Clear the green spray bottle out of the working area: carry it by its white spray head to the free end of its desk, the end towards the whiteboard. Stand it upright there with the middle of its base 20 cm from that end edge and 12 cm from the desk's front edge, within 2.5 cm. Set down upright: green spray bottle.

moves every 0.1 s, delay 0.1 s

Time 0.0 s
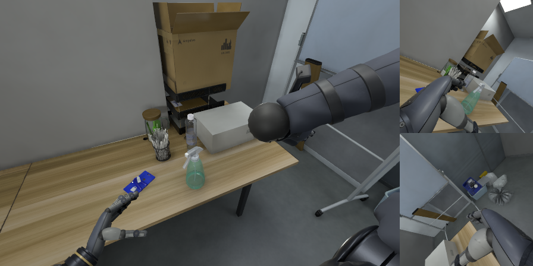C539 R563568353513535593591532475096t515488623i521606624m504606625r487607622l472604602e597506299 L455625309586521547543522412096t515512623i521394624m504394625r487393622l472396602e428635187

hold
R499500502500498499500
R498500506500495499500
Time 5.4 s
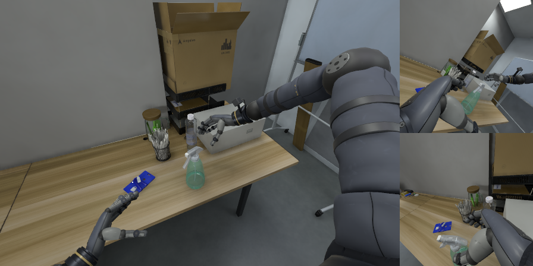C539 R506612384441569459443500582077t515501624i521593625m504592625r488593622l472593608e573530330 L455625310586521547542522412096t515512623i521394624m504394625r487393622l472396602e428635187

R484517490t500505500i500494500m500494500l500495501
R479521487501500500500t500505500i500494500m500495500r500495500l500496500
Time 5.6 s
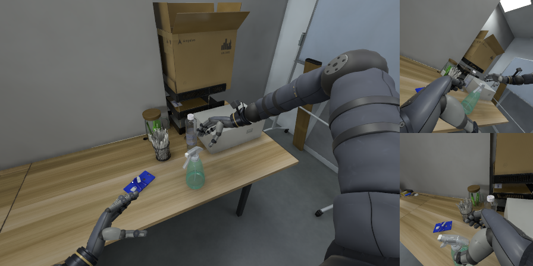C539 R503615382441569459443500582063t515508624i521587625m504585625r488586622l472589609e572532331 L455625310586521547542522412096t515512623i521394624m504394625r487393622l472396602e427635187

R480522488i500497500m500499500r500498500l500496500
R484518489t500510500i500495501m500497500r500496500l500495500
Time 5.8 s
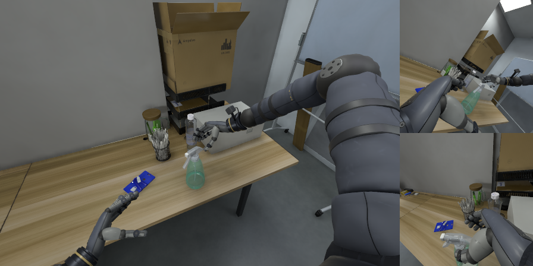C539 R499619380441569459443500582061t515508624i521585625m504584625r488583622l473587609e572533331 L455625310586521547542522412096t515512623i521394624m504394625r487393622l472396602e427635187

R489513492t500506500i500493500m500493500r500493500l500494500e491505504
R492509494t500511500i500488500m500488500r500488500l500489500e484499504
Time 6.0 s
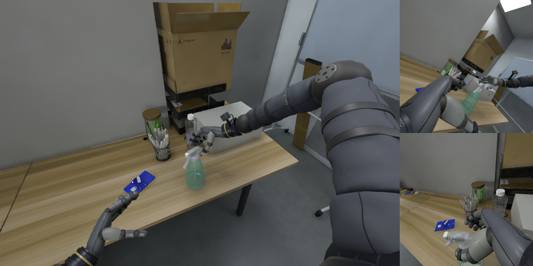C539 R496623377441570459443500582056t515512624i521583625m504583625r488582622l472584609e571536332 L455625309586521547542522412096t515512623i521394624m504394625r487393622l472396602e428635187

R495505497t500510500i500488500m500488500r500488500l500489500e489498502
Rt500510500i500488500m500488500r500488500l500489500e496499501
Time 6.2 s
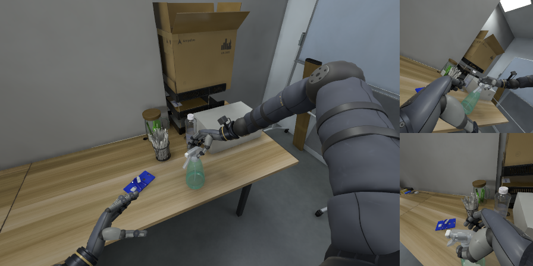C539 R493626376441570459443500582041t515519624i521575625m504575625r488574622l472576609e567536333 L455625309586521547542522412096t515512623i521394624m504394625r487393622l472396602e427635187

Rt500510500i500488500m500488500r500489500l500489500
R501500500t500509500i500494500m500495500r500495500l500495500
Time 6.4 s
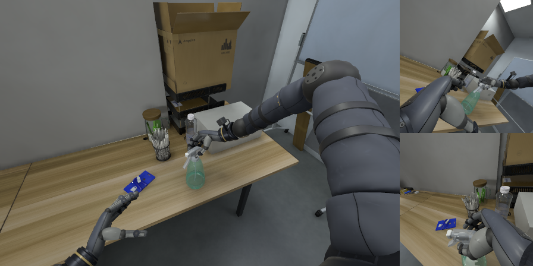C539 R493626376441570459443500582030t515524624i521569626m504569626r488568622l472571609e567536333 L455625310586521547542522412096t515512623i521394624m504394625r487393622l472396602e428635187

Rt500504500i500495500m500495500r500499500l500495500
Rt500506498i500497499m500499499r500498499l500495500
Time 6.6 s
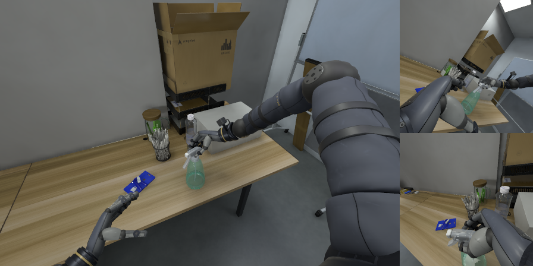C539 R493626376441570460443499582020t515528625i521563626m504563626r487564622l472565610e567536333 L455625310586521547542522412096t515512623i521394624m504394625r487393622l472396602e427635187

Rt501514495i500493497m500495498r500496499
Rt502522492i499490496m500494497r500496499l501498499
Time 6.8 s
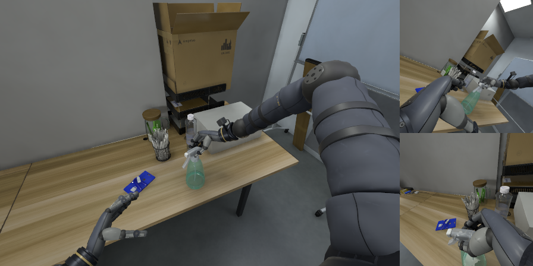C539 R493626376441570460443499582018t516528625i521561625m504563625r487564622l472563610e567536333 L455625310586521547542522412096t515512623i521394624m504394625r487393622l472396602e428635187

R500500500500501500500r500496499l501498499
Rt501522492i499488496m500492497
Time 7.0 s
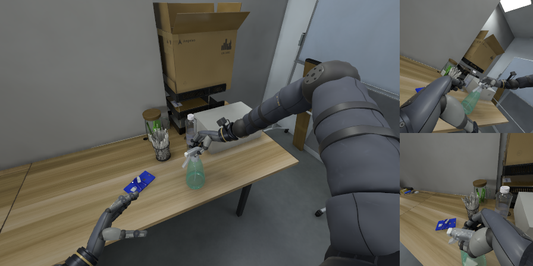C539 R493626376441570460443499582017t516530624i521561625m504562625r487563622l472561609e567536333 L455625309586521547542522412096t515512623i521394624m504394625r487393622l472396602e428635187

Rl501500500
R500497500r501496499
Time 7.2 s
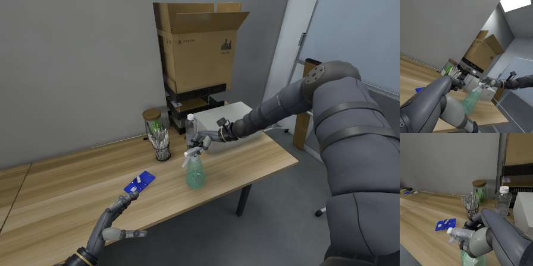C539 R493626376440570460444499583016t516530624i520561625m504562625r487563622l472561609e567536333 L455625310586521547542522412096t515512623i521394624m504394625r487393622l472396602e428635187

R501491500m501493498
R502483500e508491495
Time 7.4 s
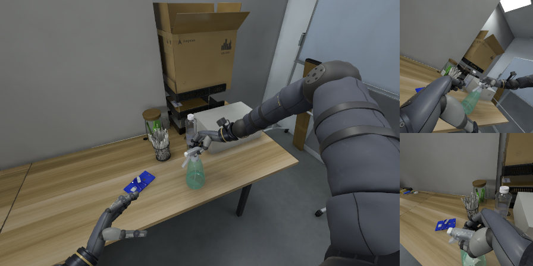C539 R493626376440570460444499583016t516530624i520561625m504562625r487562622l472561609e567536333 L455625309586521547542522412096t515512623i521394624m504394625r487393622l472396602e428635187

R504475501e514488492
R506473503e512487492
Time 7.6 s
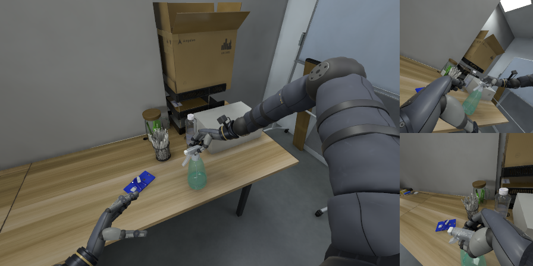C539 R494621376440570460444500583015t516531624i520561625m504561625r488561621l473562609e571532331 L455625309586521547542522412096t515512623i521394624m504394625r487393622l472396602e428635187

R508478504e507488494
R506487503
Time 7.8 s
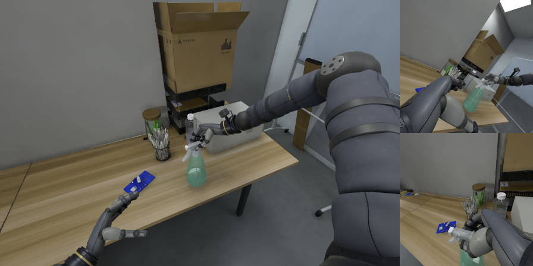C539 R495616377440570460444499583015t515531624i520561625m504561625r488561621l473562609e572530330 L455625310586521547542522412096t515512623i521394624m504394625r487393622l472396602e427635187

hold
R501499500
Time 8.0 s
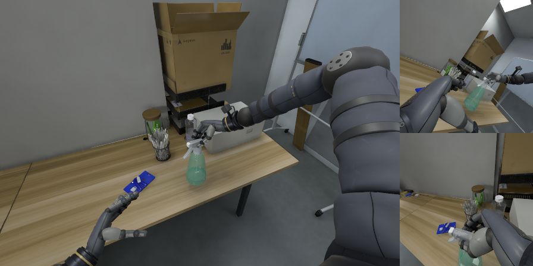C539 R497614377440570460444499583015t515531624i520561625m504561625r488561621l473562609e573529329 L455625310586521547542522412096t515512623i521394624m504394625r487393622l472396602e427635187

hold
hold
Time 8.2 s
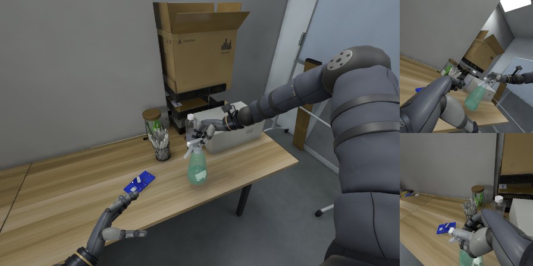C539 R497614377440570460444500583015t515531624i520561625m504561625r488561621l473562609e573528329 L455625309586521547542522412096t515512623i521394624m504394625r487393622l472396602e428635187

hold
hold
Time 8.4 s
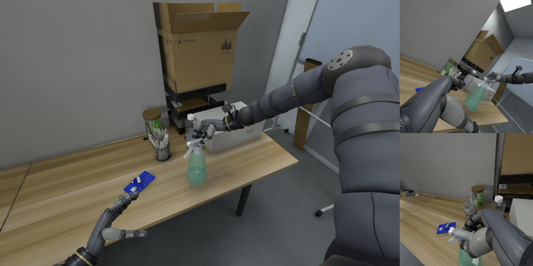C539 R497613377440570460444500583015t515531624i520561625m504561625r488561621l473562609e573528329 L455625309586521547542522412096t515512623i521394624m504394625r487393622l472396602e427635187

hold
hold
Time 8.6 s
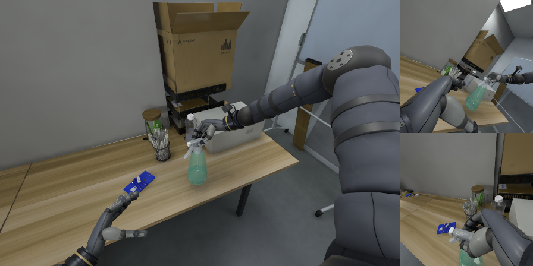C539 R497613377440570460444500583015t515531624i520561625m504561625r488561621l473562609e573528329 L455625309586521547542522412096t515512623i521394624m504394625r487393622l472396602e428635187

hold
hold
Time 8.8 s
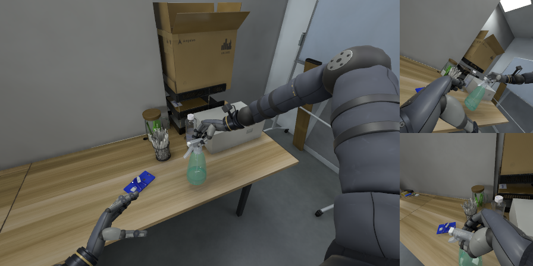C539 R497614377440570460444500583015t515531624i520561625m504561625r488561621l473562609e573529329 L455625309586521547542522412096t515512623i521394624m504394625r487393622l472396602e428635187

hold
hold
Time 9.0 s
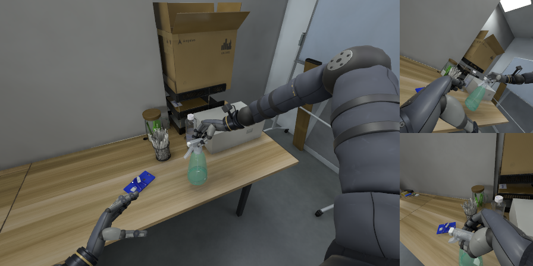C539 R497614377440570460444500583015t515531624i520561625m504561625r488561621l473562609e573529329 L455625309586521547542522412096t515512623i521394624m504394625r487393622l472396602e428635187

hold
R507498503500501500500
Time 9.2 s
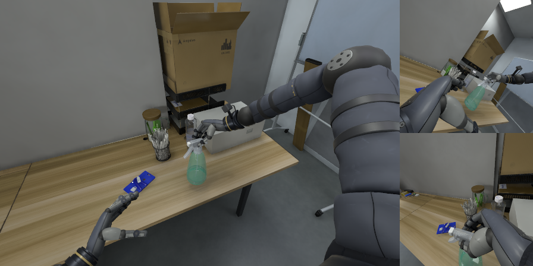C539 R497614377440570460444500583015t515531624i520561625m504561625r488561621l473562609e573529329 L455625309586521547542522412096t515512623i521394624m504394625r487393622l472396602e428635187

R516496507500503500500
R527495512500507500500
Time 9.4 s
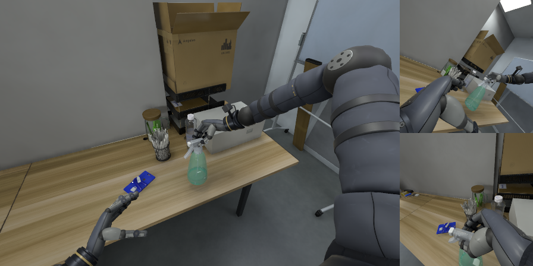C539 R498613378440570460444500583015t515531624i520561625m504561625r488561621l473562609e573528329 L455625309586521547542522412096t515512623i521394624m504394625r487393622l472396602e428635187

R537494516501510499500
R544494518501514499500
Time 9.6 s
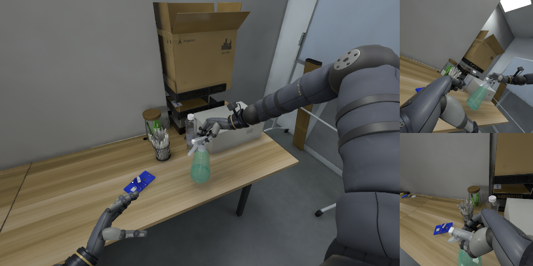C539 R504612381438570463449500586015t515531624i520561625m504561625r488561621l473562609e577528328 L455625309586521547542522412096t515512623i521394624m504394625r487393622l472396602e428635187

R546494520501517499500
R545495519500518499500
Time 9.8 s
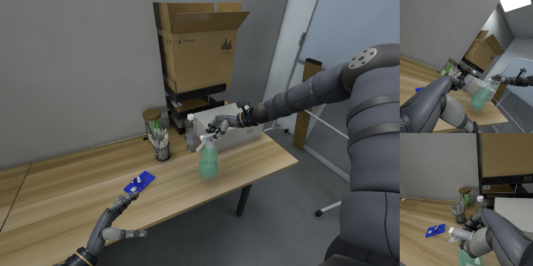C539 R516611386435571473461499592015t515531624i520561625m504561625r488561621l473562609e585527324 L455625309586521547542522412096t515512623i521394624m504394625r487393622l472396602e428635187

R543495518500518499500
R541496517501519498500
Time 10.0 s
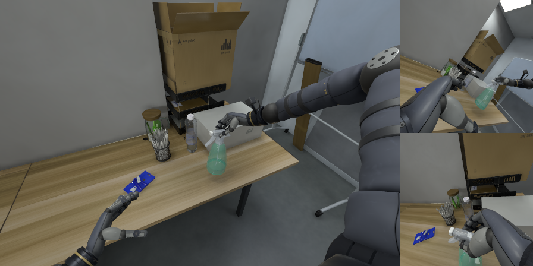C539 R523610390432571480471499596015t515531624i520561625m504561625r488561621l473562609e587526322 L455625309586521547542522412096t515512623i521394624m504394625r487393622l472396602e427635187

R540497517501519498500
R539497516501518499500
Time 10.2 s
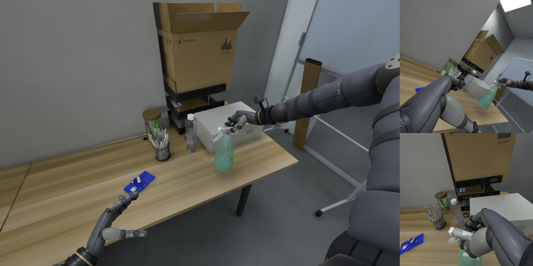C539 R534610396431572493489499599015t515531624i520561625m504561625r488561621l473562609e595527317 L455625309586521547542522412096t515512623i521394624m504394625r487393622l472396602e428635187

R539498516501518499500
R539499517501519499500
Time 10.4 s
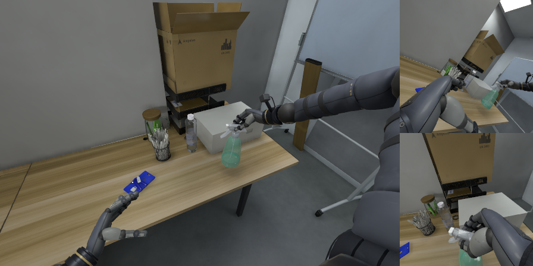C539 R543609400431573503503498600015t515531624i520561625m504561625r488561621l473562609e600528315 L455625309586521547542522412096t515512623i521394624m504394625r487393622l472396602e427635187

R540499517501519498500
R542500518501518498500
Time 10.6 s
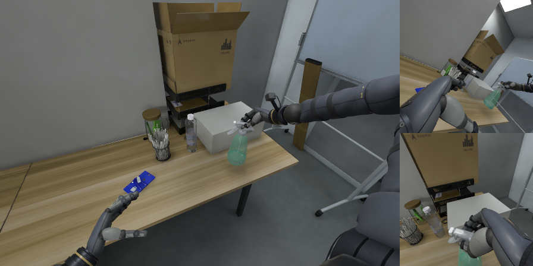C539 R552609404433573514518498598015t515531624i520561625m504561625r488561621l473562609e604531312 L455625309586521547542522412096t515512623i521394624m504394625r487393622l472396602e427635187

R543501520501518499500
R545504520501518499500
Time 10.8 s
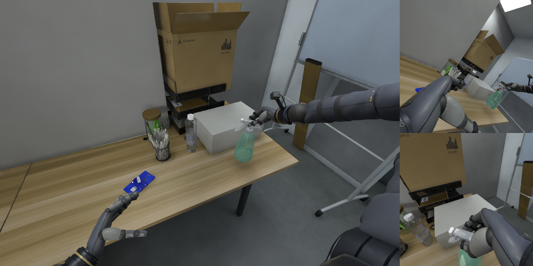C539 R559609408436574521528497596015t515531624i520561625m504561625r488561621l473562609e606533311 L455625309586521547542522412096t515512623i521394624m504394625r487393622l472396602e427635187

R545507520501516499500
R539515518501512499500
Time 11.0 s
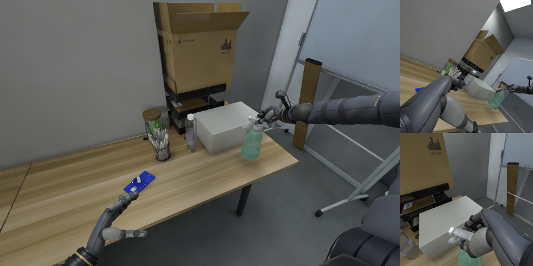C539 R572611414441574532544496590015t515531624i520561625m504561625r488561621l473562609e610540309 L455625309586521547542522412096t515512623i521394624m504394625r487393622l472396602e427635187

R529521514500509499500
R517523508
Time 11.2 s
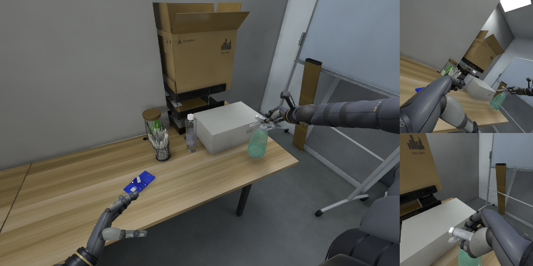C539 R580615418444574537551495586015t515531624i520561625m504561625r488561621l473562609e610545311 L455625309586521547542522412096t515512623i521394624m504394625r487393622l472396602e427635187

R506519503t502520493m500493496
R501514500501501500500e502515500
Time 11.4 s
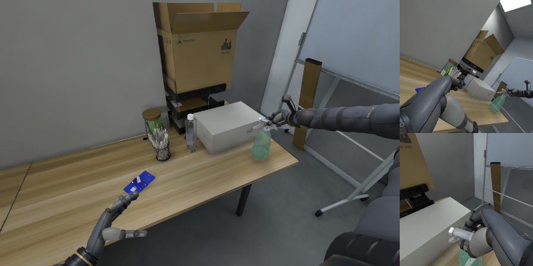C539 R583619420445574538553496585015t515531624i520561625m504561625r488561621l473562609e610547311 L455625309586521547542522412096t515512623i521394624m504394625r487393622l472396602e427635187

R500509499e500509502
R499505498e499501501
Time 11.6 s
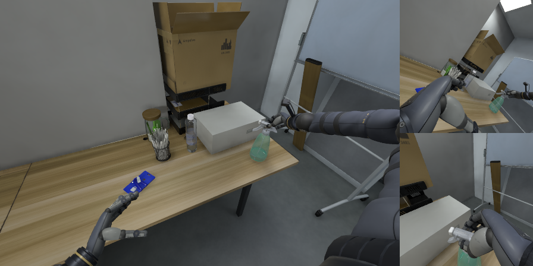C539 R583623420445574539553495585015t515531624i520561625m504561625r488561621l473562609e610550312 L455625309586521547543522412096t515512623i521394624m504394625r487393622l472396602e427635187

Re499500502
R499499499
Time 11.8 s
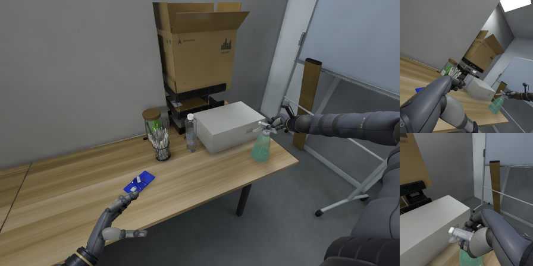C539 R583624420445574539553495584015t515531624i520561625m504561625r488561621l473562609e610551312 L455625309586521547542522412096t515512623i521394624m504394625r487393622l472396602e427635187

hold
R500499500t501516495i500490497m500495498r500499500
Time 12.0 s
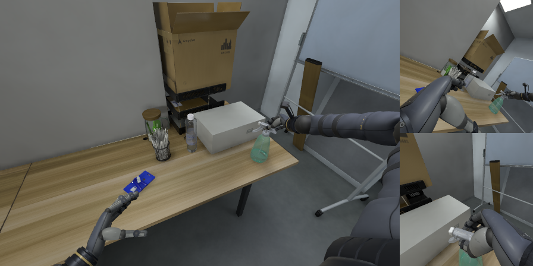C539 R583624420445574539553495584015t515531624i520561625m504561625r488561621l473562609e610551312 L455625309586521547542522412096t515512623i521394624m504394625r487393622l472396602e427635187

R500500500t500505499i500497499m500498499
Rt500499500i500501500m500501500r500501500l500501500
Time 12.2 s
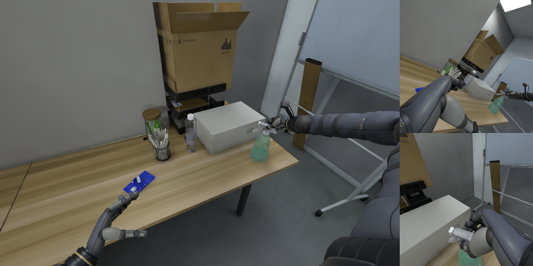C539 R583624420445574539553495584016t515531624i520562625m504561625r488561621l473562609e610551312 L455625309586521547542522412096t515512623i521394624m504394625r487393622l472396602e427635187

Rt500498500i500502500m500502500r500502500l500503500
Rt500497500i500503500m500503500r500504500l500504500
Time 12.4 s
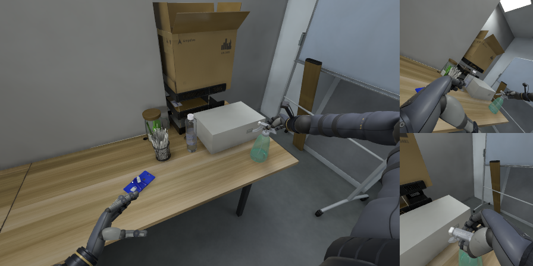C539 R583624420445574539553495584018t515529624i520563625m504562625r488561621l473562609e610551312 L455625309586521547542522412096t515512623i521394624m504394625r487393622l472396602e427635187

Rt500496500i500504500m500504500r500505500l500505500
Rt500490500i500511500m500511500r500511500l500512500
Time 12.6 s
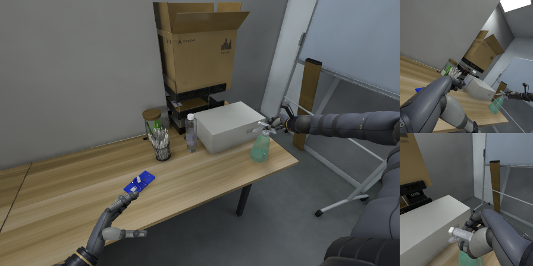C539 R583624420445574539553495584021t515528624i520564625m504563625r488563621l473564609e610551312 L455625310586521547542522412096t515512623i521394624m504394625r487393622l472396602e427635187

Rt500492500r500511500l500512500
Ri501507500m500508500
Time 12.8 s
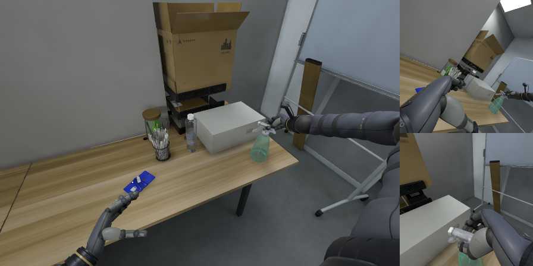C539 R583624420445574539553495584028t515524624i520568625m504567625r488567621l473568609e610551312 L455625310586521547542522412096t515512623i521394624m504394625r487393622l472396602e427635187

hold
hold
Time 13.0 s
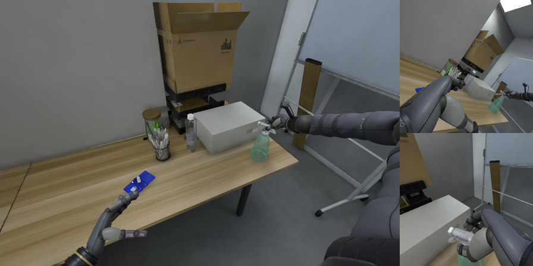C539 R583624420445574539553495584039t515519624i520574625m504574625r488574621l473576609e610551312 L455625310586521547542522412096t515512623i521394624m504394625r487393622l472396602e427635187

hold
R500499499t500496500i500504500m500504500r500504500l499504500
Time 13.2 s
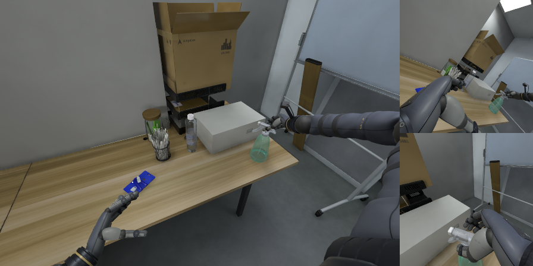C539 R583624420445574539553495584041t515519624i521575625m504575625r488575621l473577609e610551312 L455625310586521547542522412096t515512623i521394624m504394625r487393622l472396602e427635187

R503495497t500487500i500512500m500512500r500513500l499512500
R507490495t500480500i500520500m500520500r500518501l500515498
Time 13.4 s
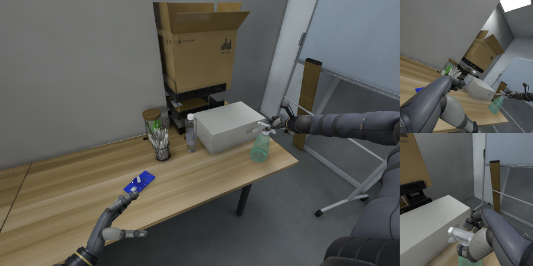C539 R583624419445574539553495584045t515517624i521577625m504577625r488577621l473580609e610550312 L455625309586521547542522412096t515512623i521394624m504394625r487393622l472396602e427635187

R511484492t500475499i500522500m500525500r500525500l500518495
R515479488t500480498i500520498m500520500r500517500l501513495
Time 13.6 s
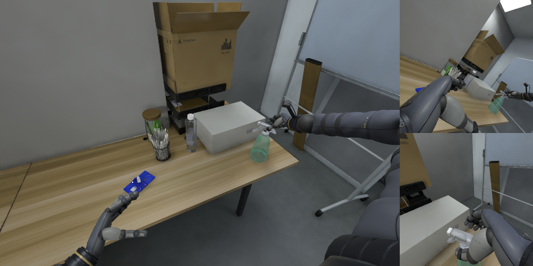C539 R585621418445574539553495584071t515504624i521590626m504590625r488590622l472590608e612547310 L455625309586521547542522412096t515512623i521394624m504394625r487393622l472396602e427635187

R519475485t500488499r500511499l500509496
R522472484i500505499r500505499l500506497
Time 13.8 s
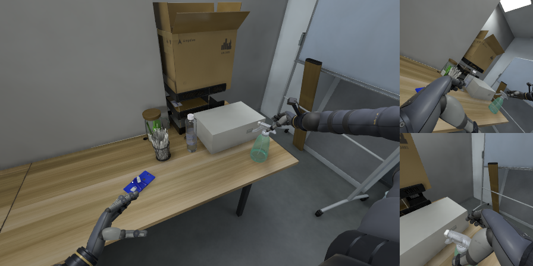C539 R589616415445574539553495584096t515491623i521603625m504604625r488603622l472600605e613541306 L455625309586521547542522412096t515512623i521394624m504394625r487393622l472396602e427635187

R524471483
R524473483r500502500
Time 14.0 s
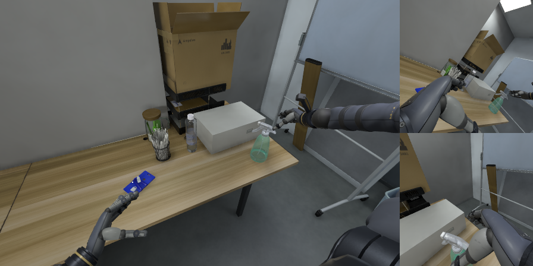C539 R594610412445574539553495584096t515488623i521606624m504606625r488606621l473602603e614535303 L455625310586521547542522412096t515512623i521394624m504394625r487393622l472396602e427635187

R522478484
R519482487
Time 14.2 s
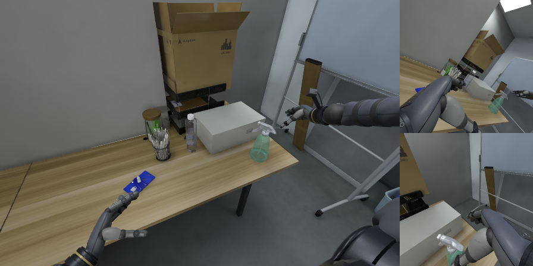C539 R598605409445574539553495584096t515488623i521606624m504606625r488607621l472604602e614532301 L455625310586521547542522412096t515512623i521394624m504394625r487393622l472396602e427635187

R514488490
R509492494
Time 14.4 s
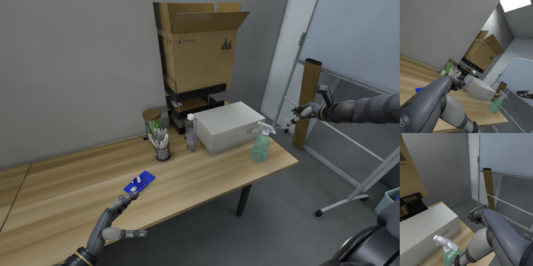C539 R603600405445574539554495584096t515488623i521606624m504606625r488607622l472604602e614526297 L455625310586521547542522412096t515512623i521394624m504394625r487393622l472396602e427635188

R504496497
hold
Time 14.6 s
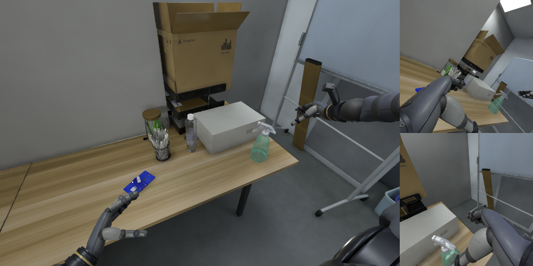C539 R605599404445574539553495584096t515488623i521606624m504606625r488607622l472604602e614525297 L455625310586521547542522412096t515512623i521394624m504394625r487393622l472396602e427635187

R500500500
hold
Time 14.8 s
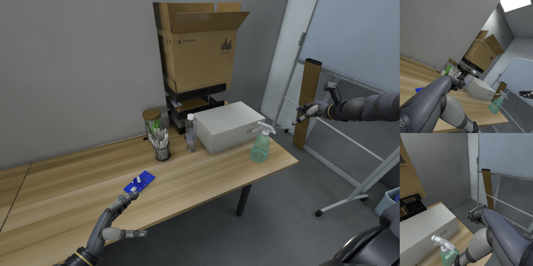C539 R605599404445574539553495584096t515488623i521606624m504606625r488607622l472604602e614525297 L455625310586521547542522412096t515512623i521394624m504394625r487393622l472396602e427635187

hold
hold
